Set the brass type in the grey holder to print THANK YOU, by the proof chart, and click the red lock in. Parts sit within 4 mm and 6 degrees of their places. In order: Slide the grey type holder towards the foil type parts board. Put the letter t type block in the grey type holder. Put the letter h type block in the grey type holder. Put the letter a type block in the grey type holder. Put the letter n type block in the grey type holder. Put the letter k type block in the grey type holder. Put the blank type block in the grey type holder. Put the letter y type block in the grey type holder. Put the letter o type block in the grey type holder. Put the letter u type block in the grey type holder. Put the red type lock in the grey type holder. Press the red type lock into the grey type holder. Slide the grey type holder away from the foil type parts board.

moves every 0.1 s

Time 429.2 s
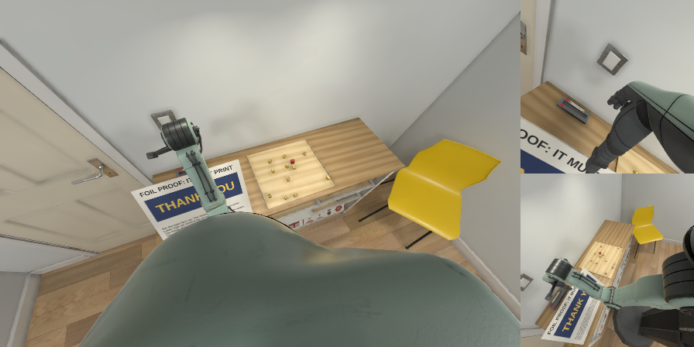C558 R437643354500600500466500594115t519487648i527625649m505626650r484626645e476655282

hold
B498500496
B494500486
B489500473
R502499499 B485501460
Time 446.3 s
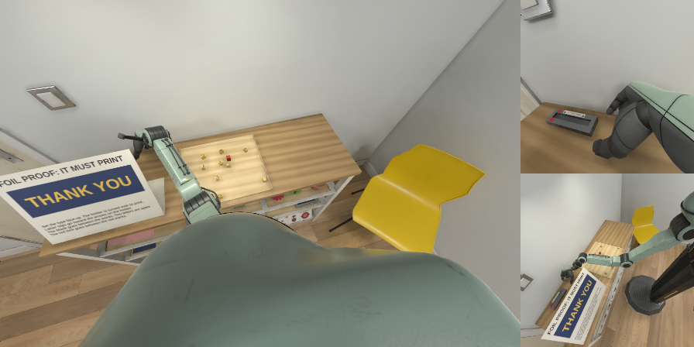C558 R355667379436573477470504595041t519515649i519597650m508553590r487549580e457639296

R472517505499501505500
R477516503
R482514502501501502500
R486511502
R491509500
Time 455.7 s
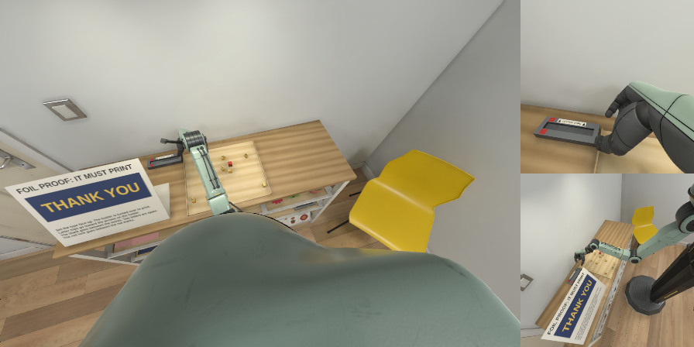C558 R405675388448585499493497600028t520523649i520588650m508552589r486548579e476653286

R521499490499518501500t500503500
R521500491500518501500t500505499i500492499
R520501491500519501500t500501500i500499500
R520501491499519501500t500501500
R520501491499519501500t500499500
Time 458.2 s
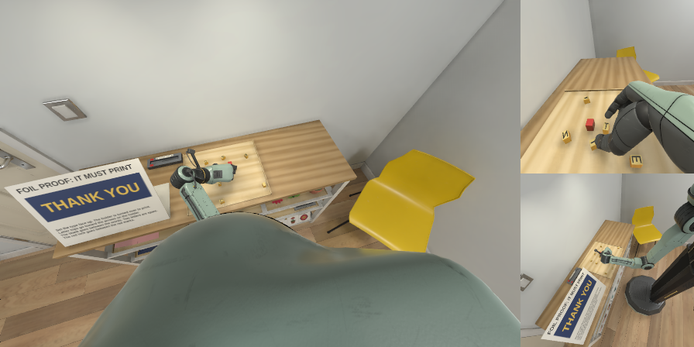C558 R462686367498580560600502500023t520526648i520585650m508552589r486548579e483663262

hold
hold
hold
R503505501t500503501i500496500
R507510501500499500500t500504501i500494500
R506511501t500505500i500494500
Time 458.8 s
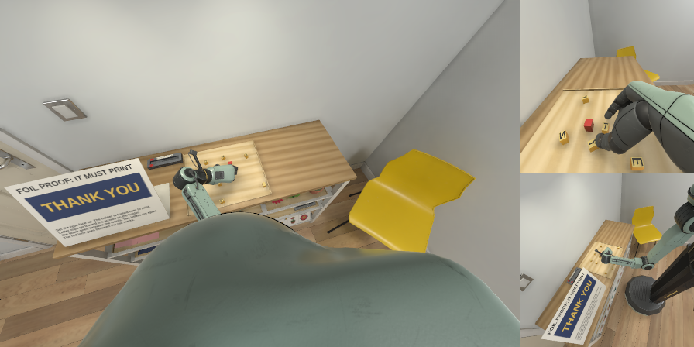C558 R464689367498580560600502501020t520528649i520582650m508552589r486548579e484663261

R503511500t500506500i501494500
R501508500t500506500i501494500
R500505500i501494500
Rt499505500i500494500
R500501500t499505500i500494500
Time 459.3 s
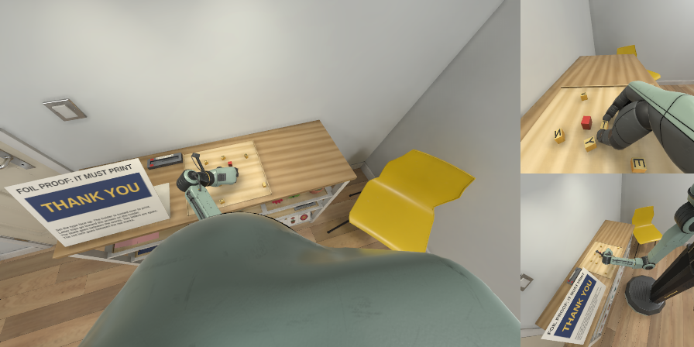C558 R465693367498580560600502501008t520536649i521573651m508552589r486548579e485664260

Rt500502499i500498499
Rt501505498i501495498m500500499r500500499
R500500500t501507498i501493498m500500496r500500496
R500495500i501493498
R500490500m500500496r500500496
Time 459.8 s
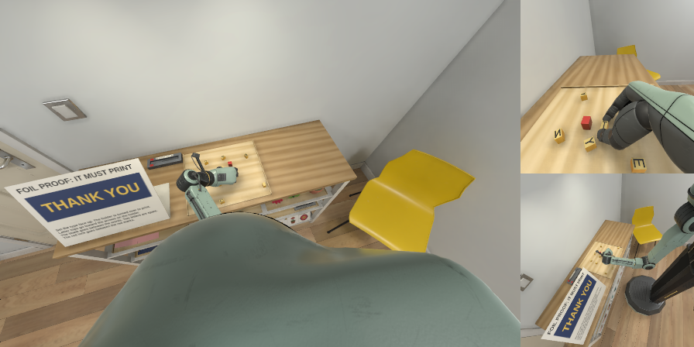C558 R465692367498580560600502501006t520537649i521572650m508552586r486548576e485664260

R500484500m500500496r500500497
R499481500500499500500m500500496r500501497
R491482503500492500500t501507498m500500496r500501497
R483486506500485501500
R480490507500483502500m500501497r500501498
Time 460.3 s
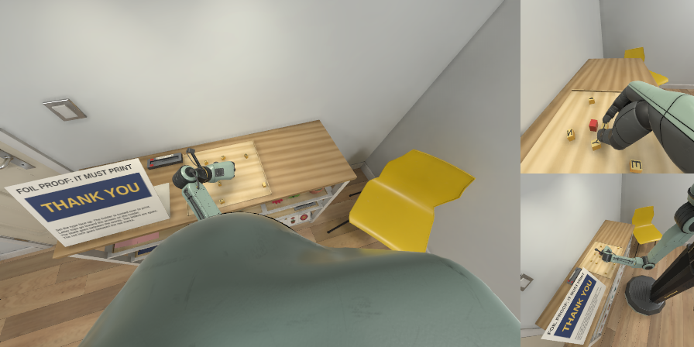C558 R461683368490580559599503513006t520537649i521572650m508552580r486550571e484664260

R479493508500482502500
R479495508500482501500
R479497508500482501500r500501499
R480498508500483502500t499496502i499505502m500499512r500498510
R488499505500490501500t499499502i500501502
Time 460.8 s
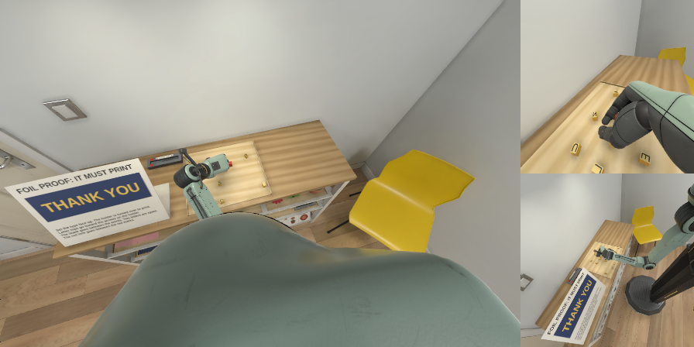C558 R448680373469580552589506545000t520542648i522567649m508552581r486550572e486664259

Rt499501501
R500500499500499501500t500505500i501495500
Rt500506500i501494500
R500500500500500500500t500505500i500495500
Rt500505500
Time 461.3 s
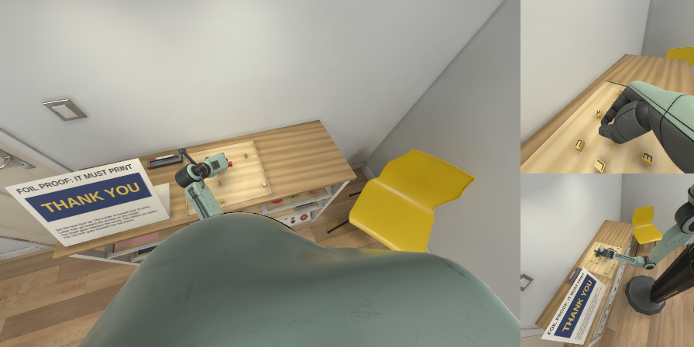C558 R447680373467580551588506548000t520547649i523564651m508552590r486548580e486664259

R500500500t500502499i500497499
R504499496t500498499i500501500
R510499490t500489500i499511501
R516499483501500499500t500482500i497523501
R520499478501500498500t500483500i498520499
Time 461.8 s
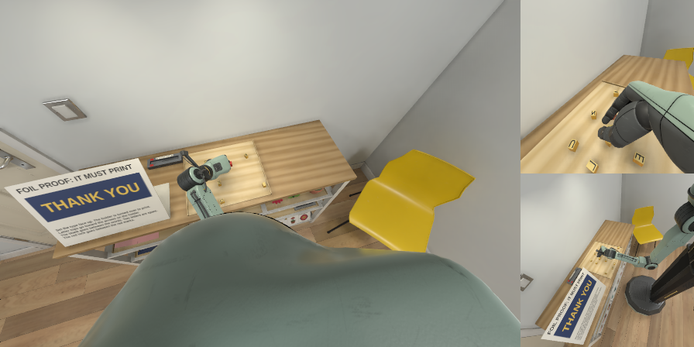C558 R451680368468580551588505548007t520537649i521574652m508552590r486548580e489665254

R521500476501500498500
R521501477
R518501481501500499500
R514501485
R508501491
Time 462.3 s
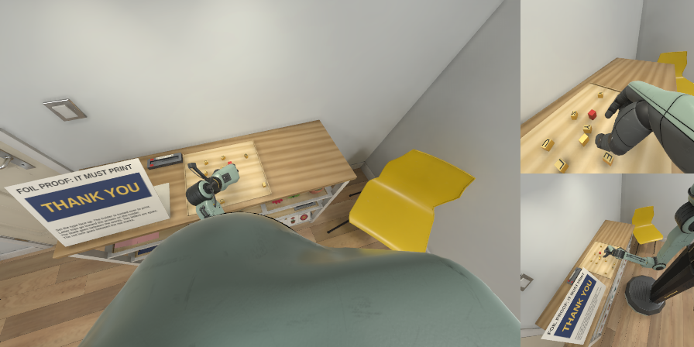C558 R461680357469580552588502548023t520527649i520586650m508552590r486548580e498666242

hold
hold
hold
hold
R500496501499498498500t500503500i500498500
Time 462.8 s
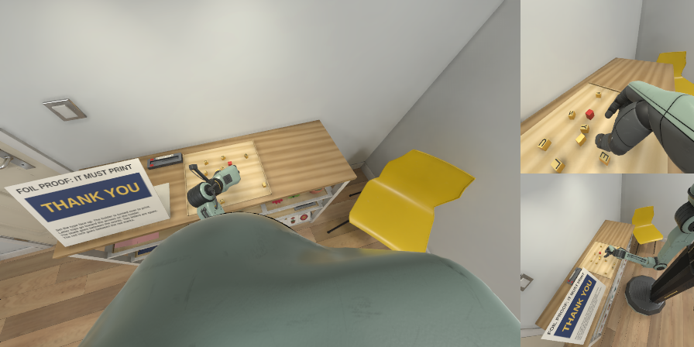C558 R462680356469580552588502548023t520527649i520586650m508552590r486548580e498666241

R499492501497496497500t500502500i500499500
R498492503494495496500t500506499i500496499m500500497r500500498
R497493504492493494500t500501500i500498500m499500500r501500500
R496494504491490492500t500501500m499500500
R495495505490489491500t500504499i500496499m500500497r500500497
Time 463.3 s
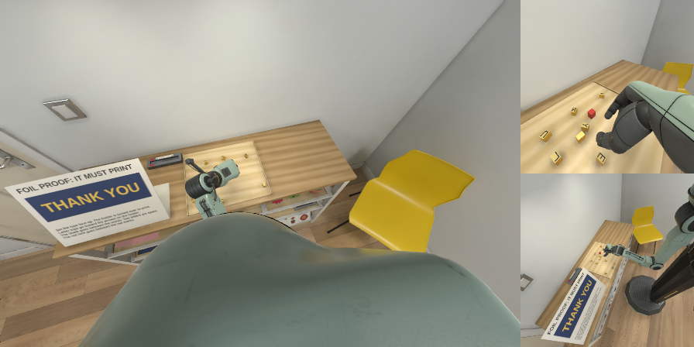C558 R461677357472588539581500558018t520531648i520583650m508552589r487548580e494666248

R495497506489489490500t500499500i500501500m500500501r499500500
R495498505490489490500t500502500i500498500m500500501r499500500
R495498505491489490500t500497501i500502501m500500502r500500502
R494498505491489489500t500501500i500499500
R494498505492489489500t500498500i499500500
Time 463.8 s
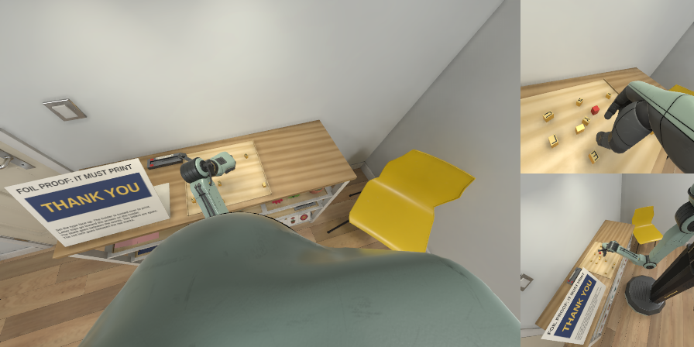C558 R458676359485598516567498575017t520531648i521583650m508552589r486548579e488664260

R493499504492489488500
R493500504493489488500
R493501504493489488500
R494501504494489487500
R494501504495489487500
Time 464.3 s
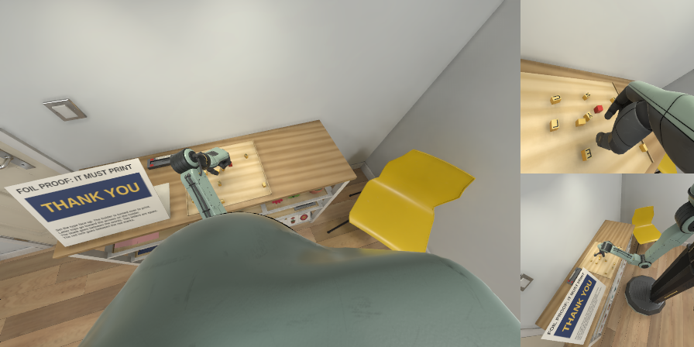C558 R456676361507600501548495587018t519530648i520582650m508552589r487548580e481661268

R493502503495489487500
R492502503495489487500
R493503503496489487500
R493504503497488487500
R493504502498488487500
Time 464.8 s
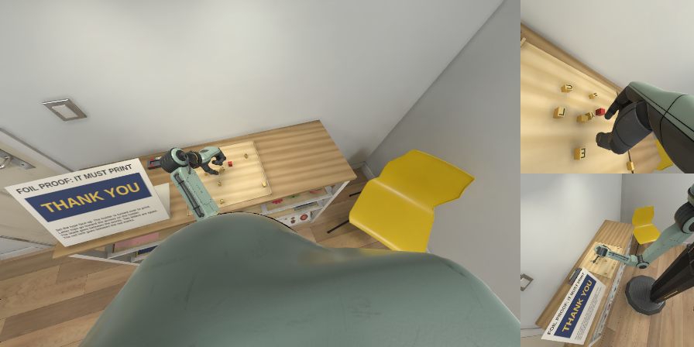C558 R453678362533594497526494596019t519530648i520582650m508552589r487548580e477659271

R492504501498489486500
R493505502499489486500
R493506502500489486500
R493507501500489486500
R493508501500489487500
